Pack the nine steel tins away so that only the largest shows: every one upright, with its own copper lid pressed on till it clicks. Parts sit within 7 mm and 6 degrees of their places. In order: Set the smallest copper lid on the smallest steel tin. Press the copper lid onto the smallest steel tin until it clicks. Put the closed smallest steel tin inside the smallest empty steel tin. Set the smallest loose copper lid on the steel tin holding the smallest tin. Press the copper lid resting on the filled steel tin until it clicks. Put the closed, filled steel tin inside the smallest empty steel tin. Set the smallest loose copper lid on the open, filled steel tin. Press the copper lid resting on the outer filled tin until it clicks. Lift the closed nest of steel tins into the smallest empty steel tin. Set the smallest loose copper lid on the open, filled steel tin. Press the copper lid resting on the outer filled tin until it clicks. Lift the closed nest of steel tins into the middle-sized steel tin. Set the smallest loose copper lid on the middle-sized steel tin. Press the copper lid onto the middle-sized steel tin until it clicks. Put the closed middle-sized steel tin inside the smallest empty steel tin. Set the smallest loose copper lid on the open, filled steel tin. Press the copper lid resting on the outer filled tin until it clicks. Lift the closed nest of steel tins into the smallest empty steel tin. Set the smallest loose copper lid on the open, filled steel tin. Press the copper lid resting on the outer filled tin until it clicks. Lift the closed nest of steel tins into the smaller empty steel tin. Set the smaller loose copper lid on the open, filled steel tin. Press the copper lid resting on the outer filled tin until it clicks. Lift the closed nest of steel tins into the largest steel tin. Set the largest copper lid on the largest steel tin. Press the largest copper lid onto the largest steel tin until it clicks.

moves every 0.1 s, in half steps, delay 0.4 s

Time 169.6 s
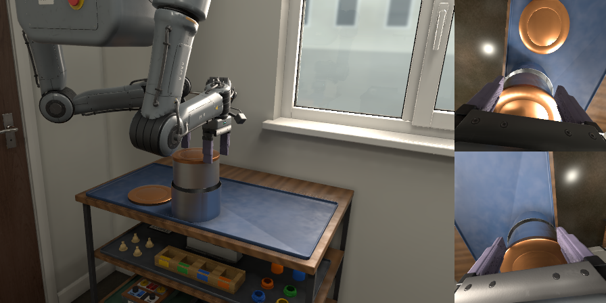C518 R497599529498600501453500412094e465557447 L463600547496600501546501589094e378559528

R475562517 L528554489
R475548517 L530542488
R475534517 L530528488
R474522515 L527516487
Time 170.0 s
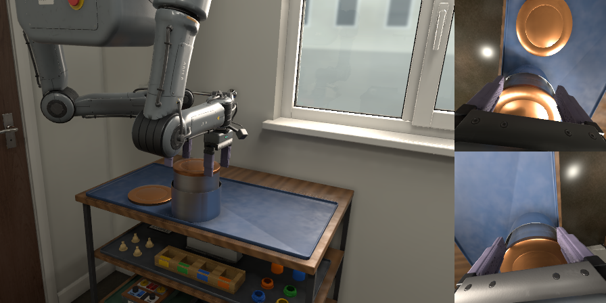C518 R497613529496600502453500412094e468557444 L463613547495600502546501589094e379559526

R477510513 L523502492
R485500511 L518492495
R498496504 L505488502
R511496496 L492488507
